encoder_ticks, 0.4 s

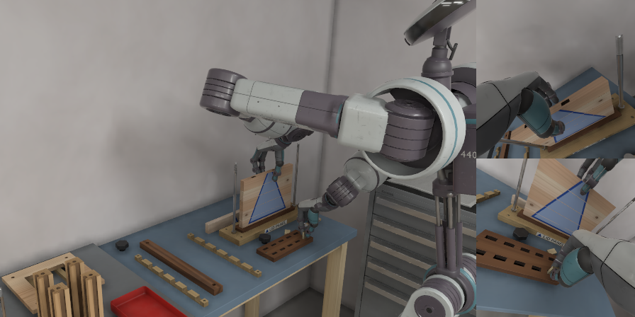R joints 66 43 -105 127 5 -90 111, 470 -94 41, 10 0 -99, 97 -24 10, 0, tips 21 49 152, 25 69 155, 9 54 81. L joints 105 18 -115 106 46 -70 102, 661 -90 217, 4 1 -100, -100 2 -4, 48, tips 21 -24 154, 30 -92 155, 6 -92 154. Torso joints 556. Base. Camera -468 1262 894, 65 -68 -33, -72 -70 3
2798,2538,857,3488,2110,1023,3315,0,21,49,152,25,69,155,9,54,81,3242,2256,737,3253,2569,1257,3211,48,21,-24,154,30,-92,155,6,-92,154,556,0,0,2048

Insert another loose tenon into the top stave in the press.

2799,2538,857,3488,2111,1023,3315,0,27,86,133,32,32,134,9,55,79,3251,2261,745,3259,2580,1252,3204,48,21,-24,153,30,-92,155,6,-93,154,556,0,0,2048
